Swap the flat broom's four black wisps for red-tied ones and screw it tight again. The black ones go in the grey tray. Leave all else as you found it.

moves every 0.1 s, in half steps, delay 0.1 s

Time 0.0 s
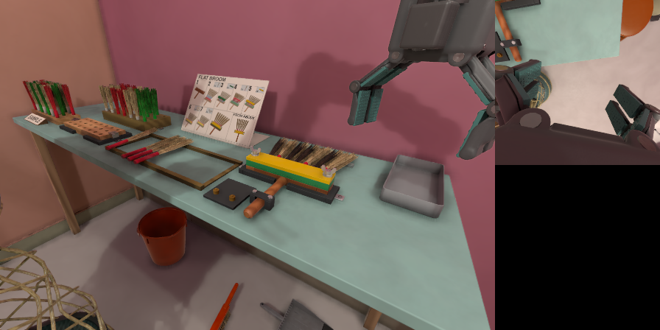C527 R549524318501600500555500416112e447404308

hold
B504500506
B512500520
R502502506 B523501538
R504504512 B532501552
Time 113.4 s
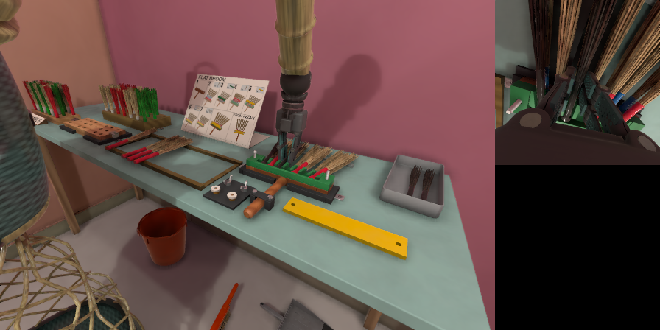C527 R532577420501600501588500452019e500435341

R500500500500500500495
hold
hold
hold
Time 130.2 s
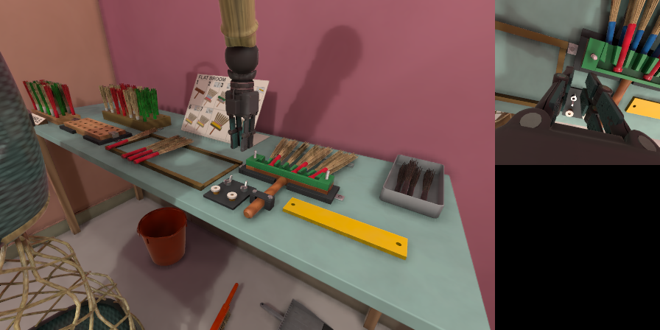C527 R492563411501600501583499444023e479411338

R392502527e447480555
R390504532500498500500e445482559
R390506532e443486559
R392506531500498502500e441490559
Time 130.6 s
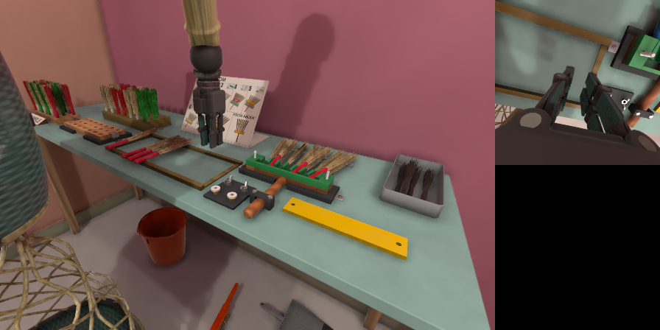C527 R469564417501600500583499445023e467406350

R392506533e439492557
R392506533500498502500e439492557
R392506533e437494555
R392504533e435496553
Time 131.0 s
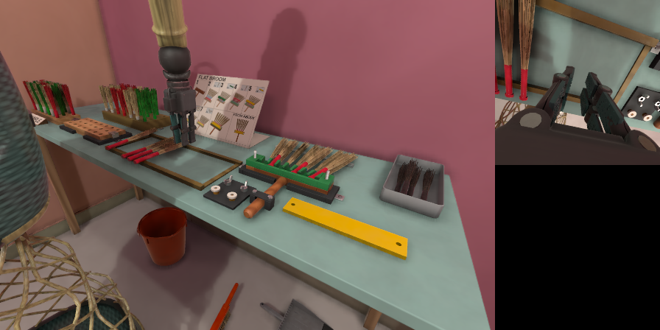C527 R446566424501600500584499446023e452404364

R392506531e435500549
R402512529500498502500
R418520525
R446522519
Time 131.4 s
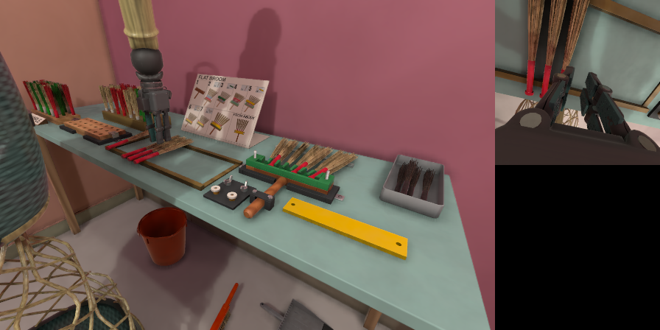C527 R424568431501600500585499447023e437403376

R472520510
R490512504
hold
hold
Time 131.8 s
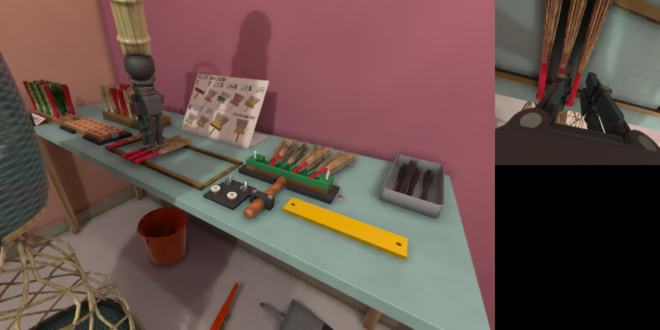C527 R419572433500600500585500447023e431406382

hold
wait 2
R502502500
hold
hold
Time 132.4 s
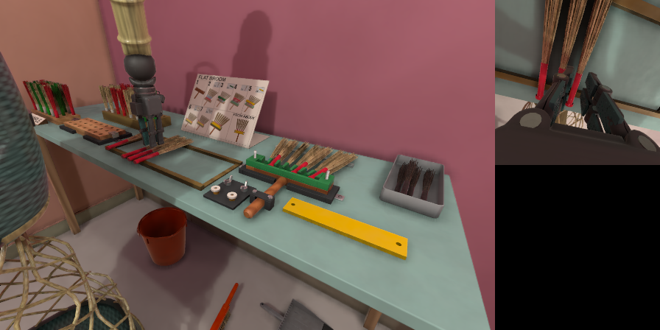C527 R419572433500600500585500447023e432406382

hold
R502514500
R504530500
R502540500
R500538502
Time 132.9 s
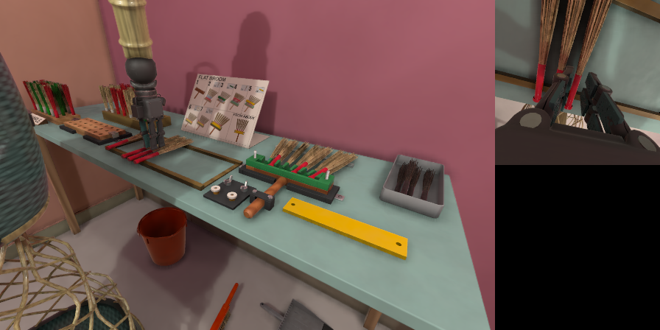C527 R419575433500600500585500447023e431408385

R500528500
R500516500
R500508500
hold
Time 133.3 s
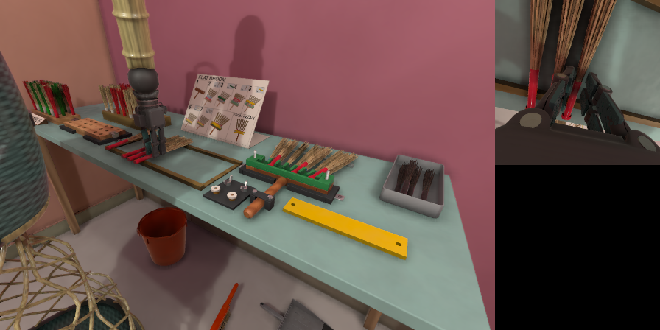C527 R420581433500600500585500447023e430412391

hold
R500500500500500500491
hold
hold
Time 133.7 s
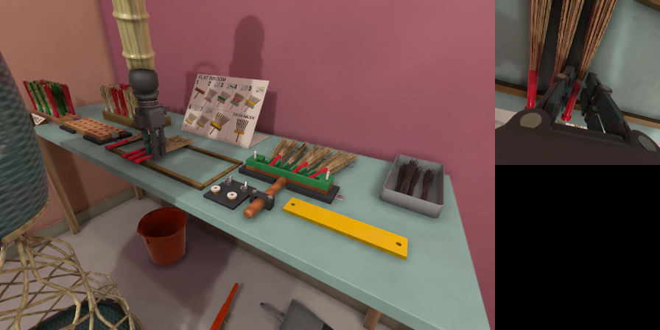C527 R420582433500600500585500447023e429412391

hold
hold
R500498500500500500497
hold
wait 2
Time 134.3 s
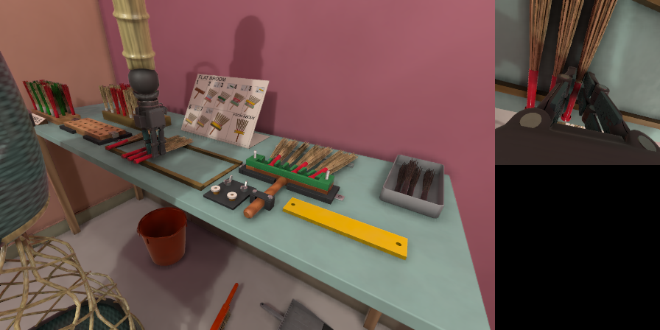C527 R420582433500600500585500447016e430412391

R498490500
R500478498
R510458496
R524444494
R550450485500498500500e553472435
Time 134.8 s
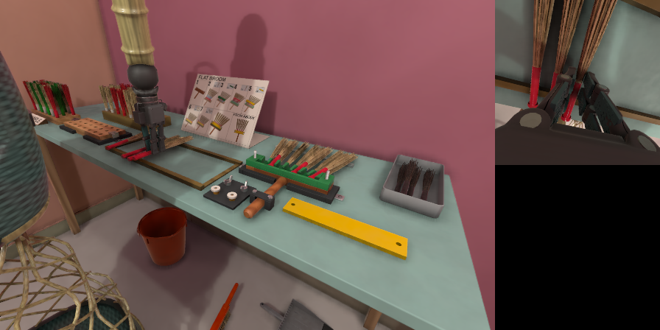C527 R420577433500600500585500447016e431409387

R576464477500496500500e569484435
R596478471500494500500e577492439
R606486469500494500500e579500441
R608490469500494498500e577504439
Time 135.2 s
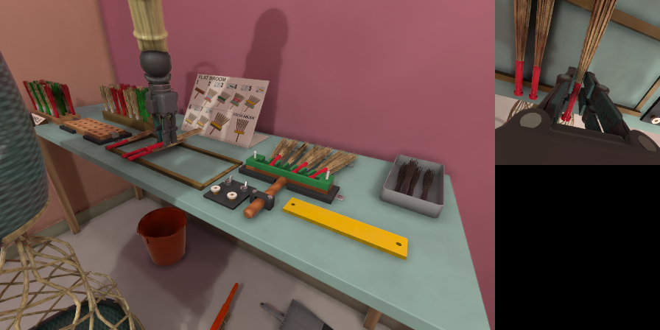C527 R435568428500600500586500449016e445404372

R608492469500494498500e575508437
R608490469500494498500
R608490469500494498500
R608488469500494498500
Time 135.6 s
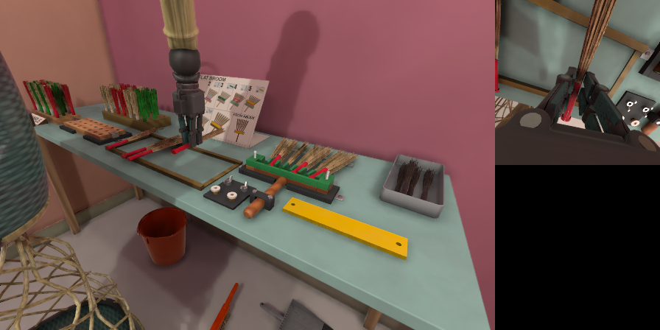C527 R458566421500600501588500453016e462406358

R608490471498494500500
R608492483500494498500e563526437
R606494497500494498500e559530451
R604496519500494498500e554536473
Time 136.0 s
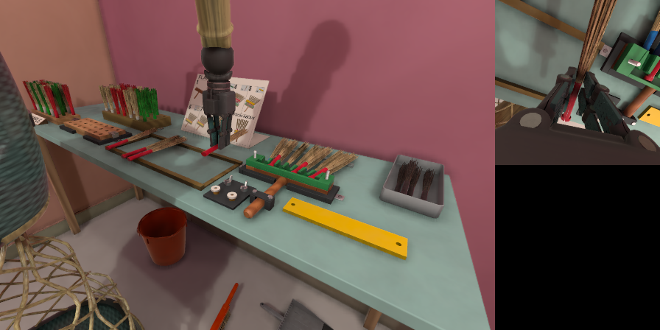C527 R481564415500600501590501457016e476410342

R603498537500494498500e550542493
R603502549500494498500e548548505
R599504551500494498500e544550513
R585516543500494498500
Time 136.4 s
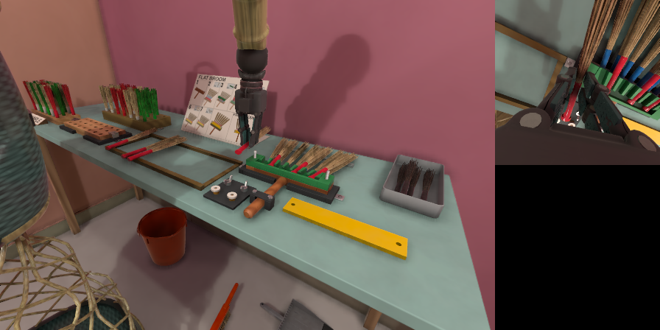C527 R504564420500600501592500461016e488420338

R564528535500494498500
R538532523
R516528512502498498500
R502516504
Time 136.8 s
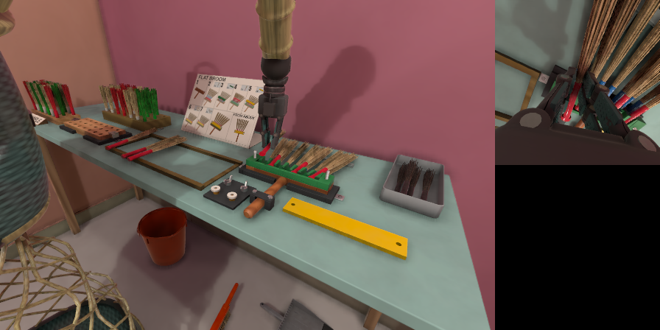C527 R519569427500600500594500465016e495429342

hold
R498500500500500500500
hold
hold
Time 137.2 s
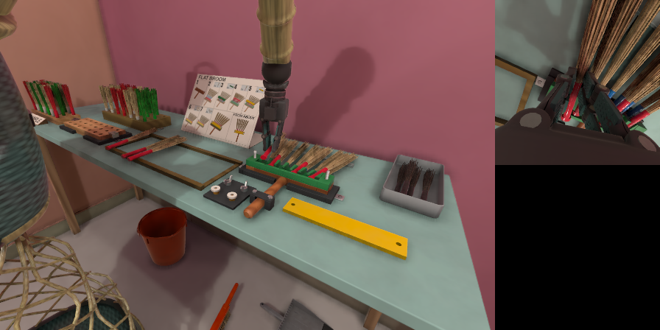C527 R519571428500600501594500465016e496430344

R500508502
R500518502
R500524502
R500522500
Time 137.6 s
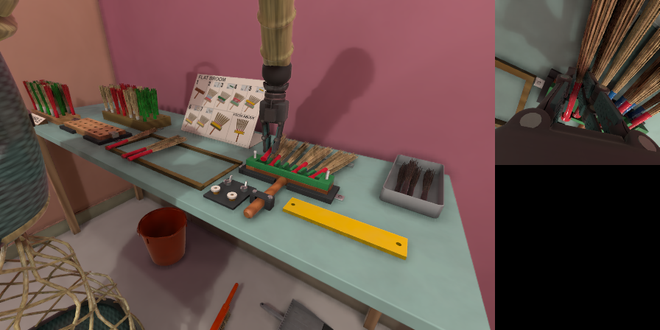C527 R519573428500600500594500465016e497432345

R498516500
R498512500
hold
hold
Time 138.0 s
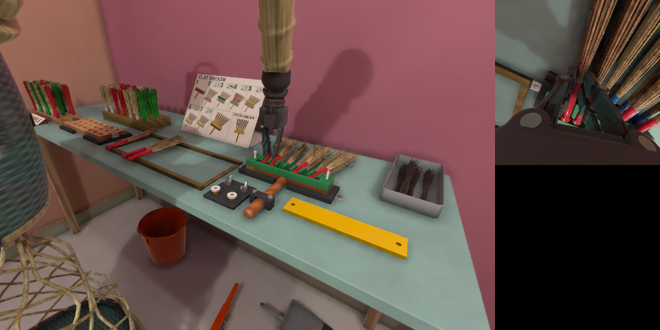C527 R519577428500600501594500465016e497433347

hold
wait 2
R500500500500498500503
hold
hold
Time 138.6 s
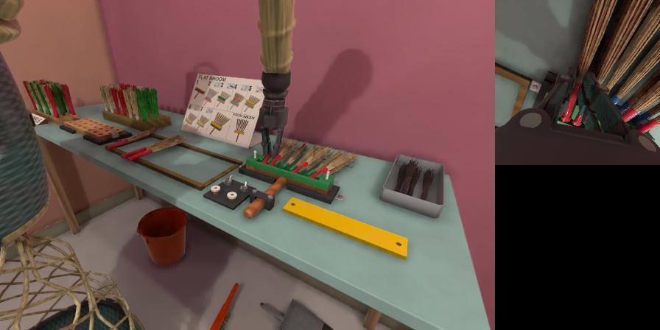C527 R519577428500600501594500466016e497433347

hold
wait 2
R498492500
R498480500e498492490
R496458500e494482478
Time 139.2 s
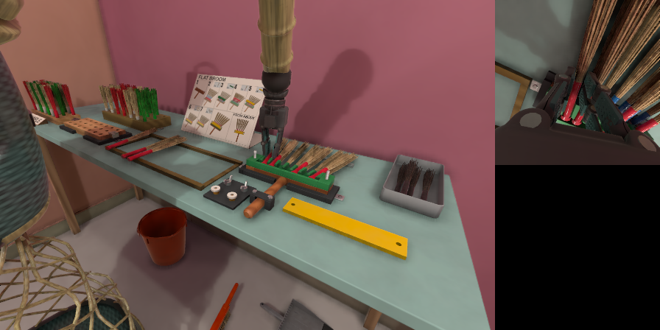C527 R519576428500600501594500466019e497433346

R490442496500502500504e486470472
R468442484e476458470
R444456473500504500500e468454472
R423474463e462452481
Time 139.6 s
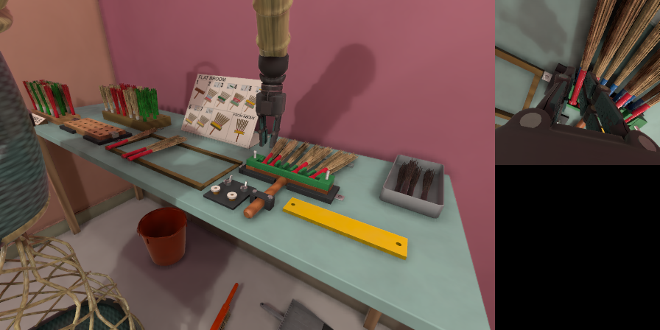C527 R515565426500600501594500465019e494427341

R407490457498506500500e456452491
R399498455498506500500e452452499
R399502457500506500500e450456505
R398502473500506500500
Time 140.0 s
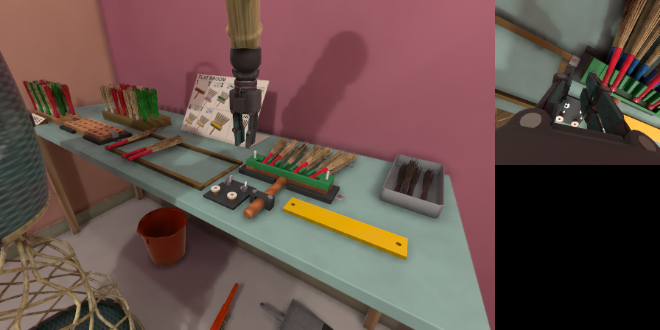C527 R495563417501600501592499461023e484416339

R396502493498506502500
R394504515498506502500
R394506529500506502500
R394506535500506502500e441486565
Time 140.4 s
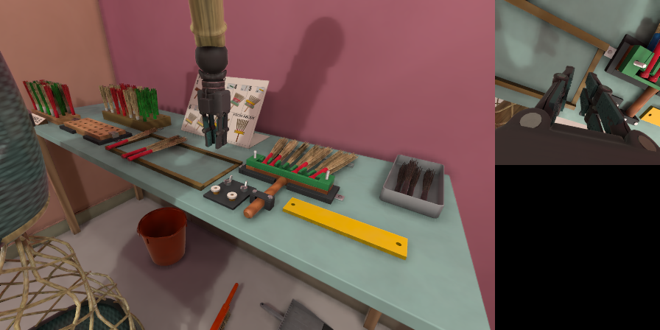C527 R473564417501600500590499457023e471408347

R394504535500506502500e441490563
R394506535500506500500e437492561
R393506537500506500500e433492561
R393504537500506502500
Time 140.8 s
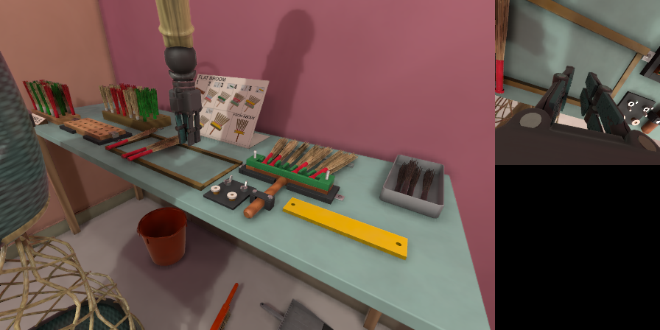C527 R450566424501600500588499453023e457405361

R395504537502506502500
R394506535502506502500
R394506535500504502500
R404512533500504502500
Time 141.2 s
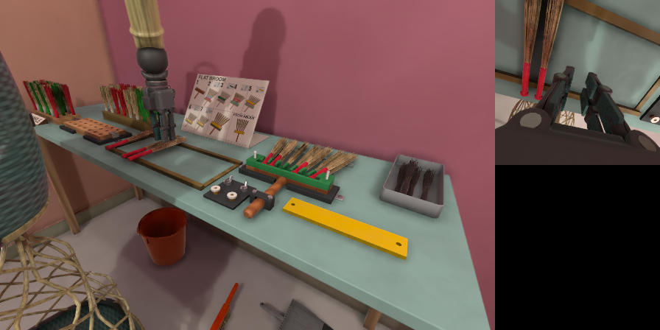C527 R427567432501600500586499449023e440404374

R420518529500506502500
R448522519
R474520510
R490512504
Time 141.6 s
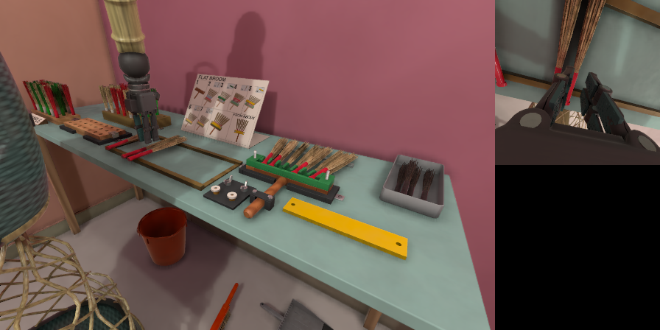C527 R413571437501600500584499446023e427406384

hold
hold
hold
R500516500
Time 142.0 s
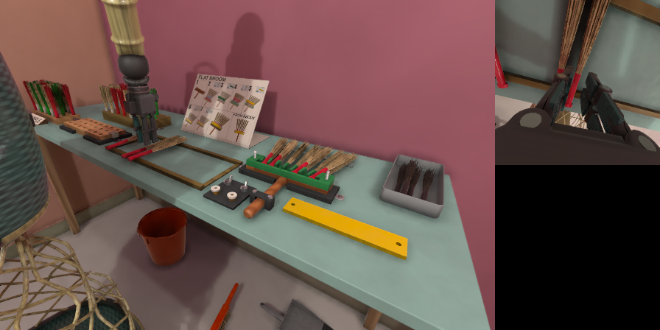C527 R412572438500600500584500446023e426407386

R500532502e496520528
R498540502e492524532
R498536502e490522530
R500528498e496518524
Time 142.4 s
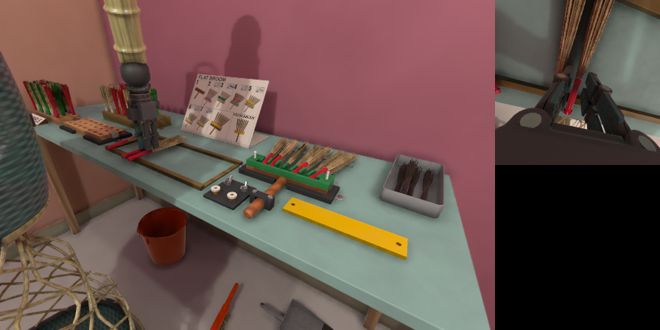C527 R412579438500600500585500447023e425410390

R500516500e502512514
R500508500e502506506
Re500502502
hold
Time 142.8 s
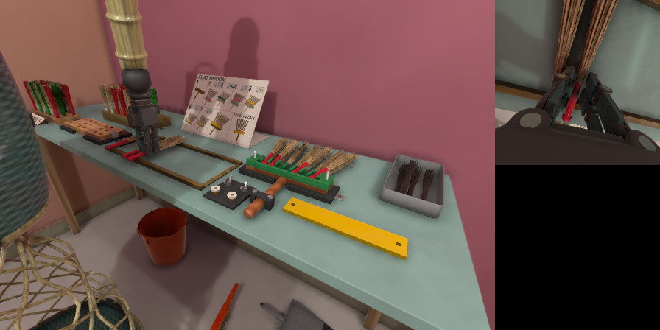C527 R412582438500600500585500447023e425413394

R500500500500500500491
hold
hold
hold
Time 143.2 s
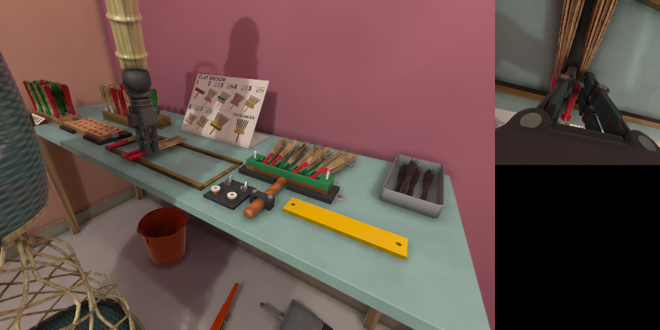C527 R412582438500600500585500447016e425413394

hold
R498500500500500500497
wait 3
R500490500
R502478500
R508460496
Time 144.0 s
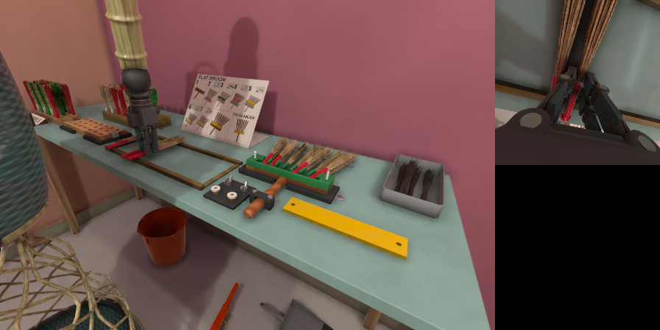C527 R412581438500600500585500447016e425413394

R520446492e531468448
R546448485e549470439
R570464477500498500500e563480441
R590480471e571488445
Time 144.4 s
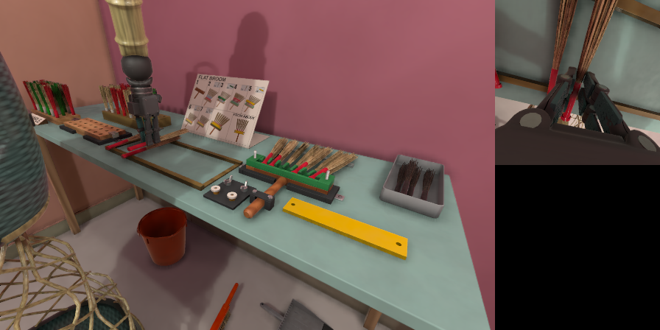C527 R417571436500600500585500447016e432407383

R600488469e573494447
R604490467500498500500e573498445
R604490467e569500443
R604490467500498498500e567502441
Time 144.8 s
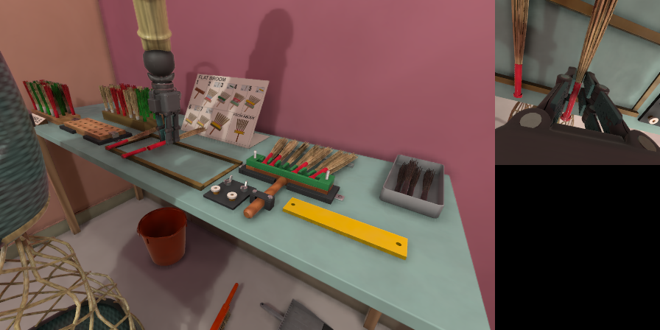C527 R437568429500600500585501448016e448405371

R604490467e565504439
R604492467500498498500e563506439
R604492467e559510437
R604490467e557512435
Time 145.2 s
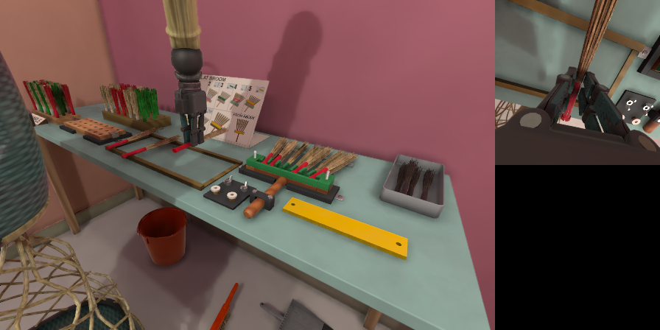C527 R459566421500600501586501449016e463407357

R604490469500498498500e555514435
R604492477e553518441
R606494485e551526451
R608496501498498498500e550532463
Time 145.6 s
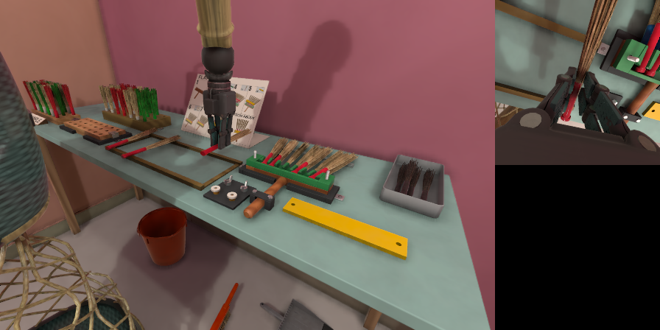C527 R482564414500600501586501450016e477410342

R606500513e550536475
R606502519500498498500
R608500521
R606500521
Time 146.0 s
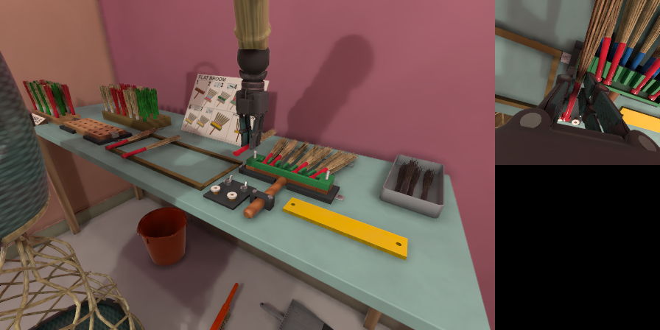C527 R505564415500600500587500451016e488419335

R602504521500498498500
R588516519e538546501
R568528515e534544508
R540532509e522532514
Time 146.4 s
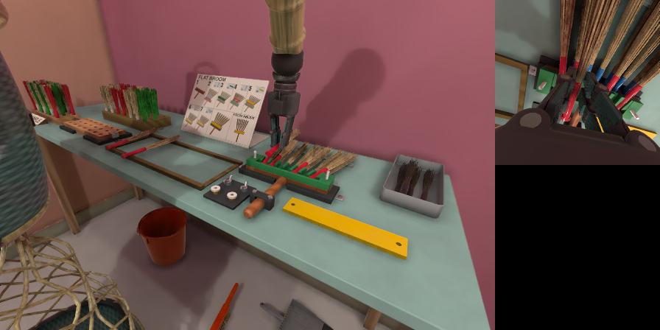C527 R527565419500600500588500452016e497428334

R514526506e510518514
R500514502e502506508
Re500500504
hold
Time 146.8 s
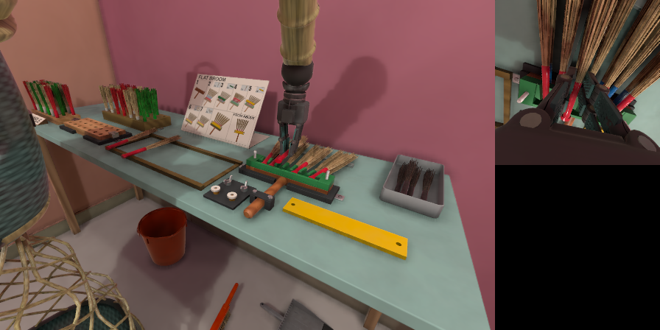C527 R532571420501600500588500452016e500433336

hold
R500510502500498500500
R500518500500496500500
R500524500
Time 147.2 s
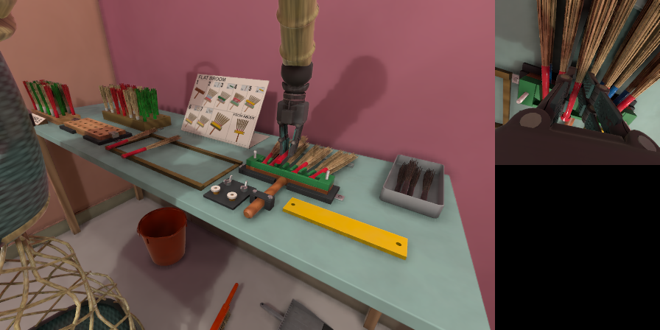C527 R532572420501600500588499452016e501434336

R500522500
R500516500
R498512500
hold
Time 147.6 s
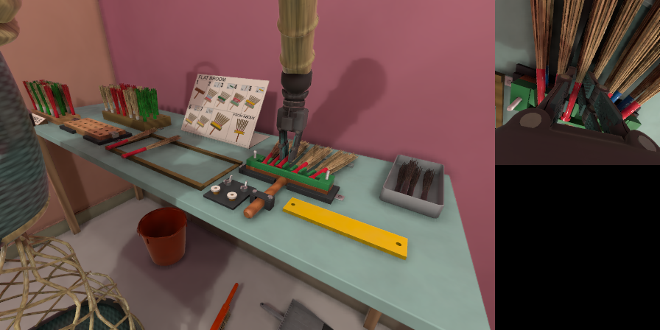C527 R533576420501600500589500454016e502436338

hold
hold
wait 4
R498498500500500500503
hold
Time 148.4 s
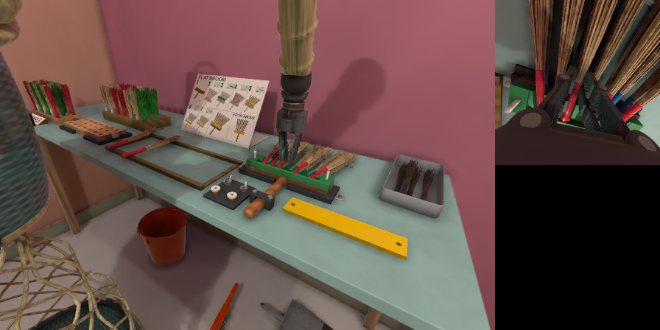C527 R532577420501600500589500454016e502436339

hold
hold
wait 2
R498492500
R498482500
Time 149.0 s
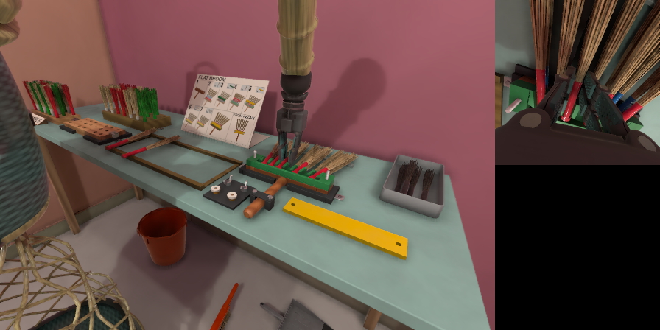C527 R532577420501600500589500454019e502436338

R496462500
R490446500500500500504
R470442496
R446452491
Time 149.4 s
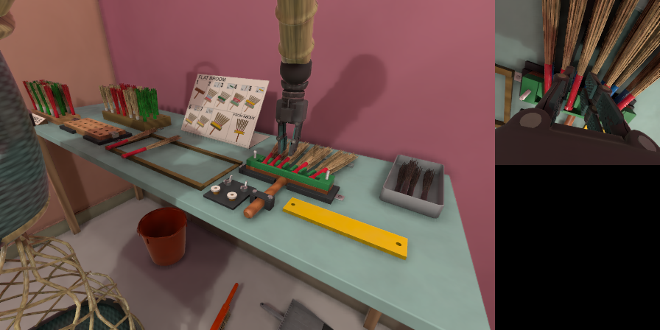C527 R531568420501600500589500453023e500432336

R420472487500502500500e468458486
R404490483
R396498481
R392500481500502502500
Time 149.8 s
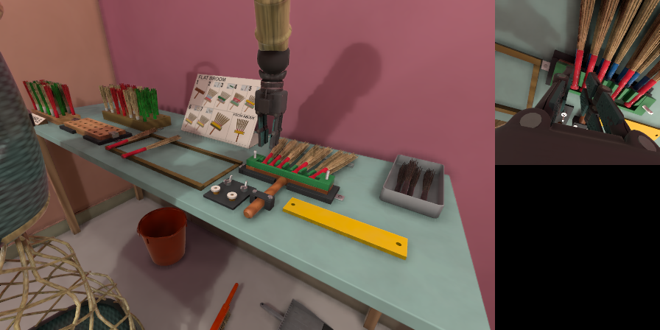C527 R513563417501600501588499453023e492423333

R392500481
R394500485500502500500e452462523
R394502495e450468533
R394502509498502502500
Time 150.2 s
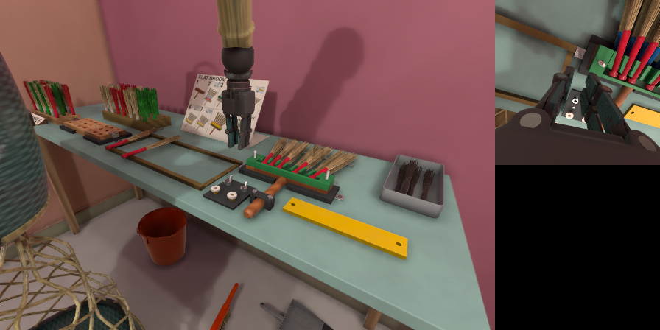C527 R490564414501600501587499451023e481413338

R396504523498502502500
R398504531500502502500
R398504535500502502500e445486561
R397504537500502502500e445490561
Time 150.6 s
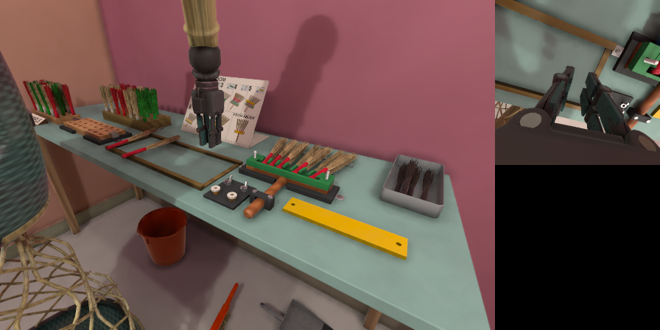C527 R468565419501600500587499450023e469407350

R397504537500502500500e443492559
R397504537e439492557
R399504537502502502500
R399504537
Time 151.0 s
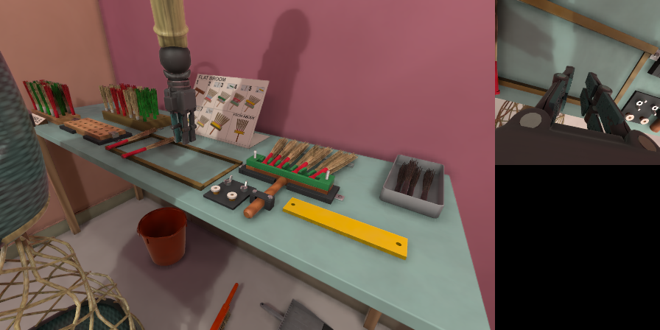C527 R446566427501600500586499449023e455405364

R399504537500502502500
R399504537
R399504537500502502500
R401506537e439506543
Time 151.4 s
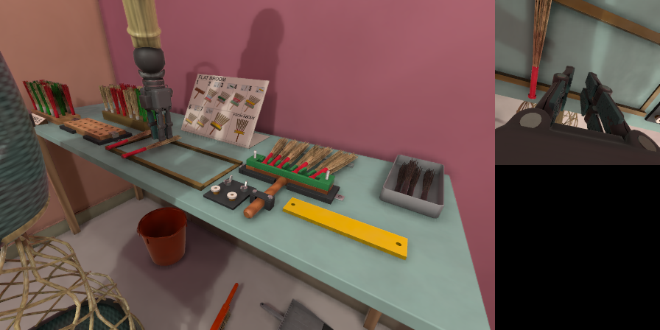C527 R424567435501600500585499448023e439404376

R410512533502502502500e445510543
R424518527e451514541
R450522519500502500500e466516534
R474520510e482514524
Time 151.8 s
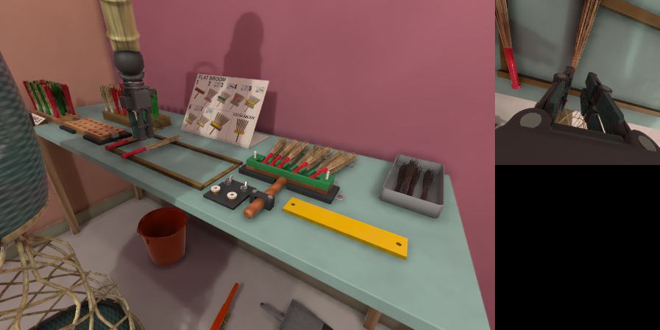C527 R406570441501600500584500447023e426406386

R492510504e496508510
Re502502502
hold
R500500500
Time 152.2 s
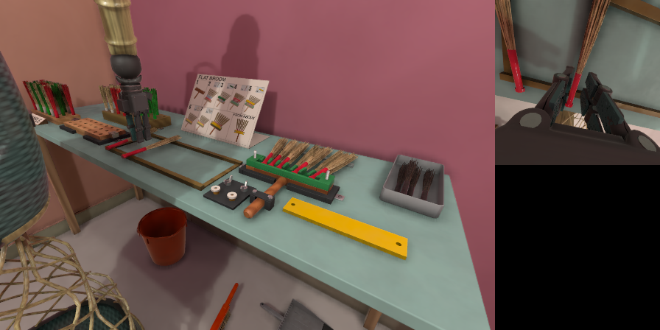C527 R404572442501600500584499446023e423408389

hold
hold
R502500500
hold
hold
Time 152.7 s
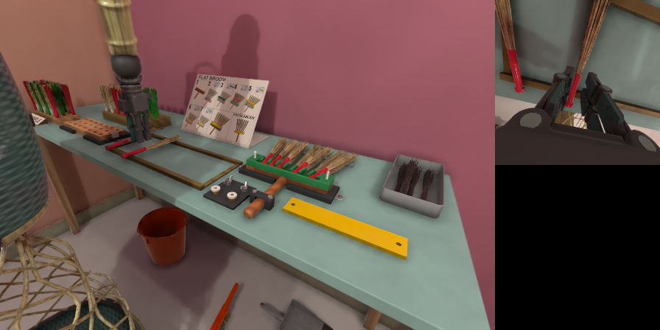C527 R404572442501600500584500446023e423408389

hold
R500516500
R500532500e504520524
R500540502e514528530
R502538502e518528528
